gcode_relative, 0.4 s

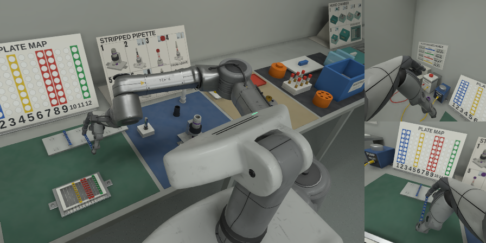R 632 87 79, 0 41 -91, 100 -1 0, 53, tips 11 3 134, 16 97 135, 7 47 74, -11 44 66. L 476 394 390, 77 -13 -62, -40 -86 -31, 104, tips 9 10 133, 25 -112 135, 6 -113 135, -11 -113 131. Base. Camera -60 221 765, 61 -45 -65, -51 -85 11

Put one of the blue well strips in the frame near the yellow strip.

T1 G91 G1 X-73.6 Y56.9 Z-0.4 A0.1 B-0.2 C-0.7 S37.4
T1 M100 (index) 0.9 0.1 0.8
T1 M100 (middle) 0.0 1.0 -0.9
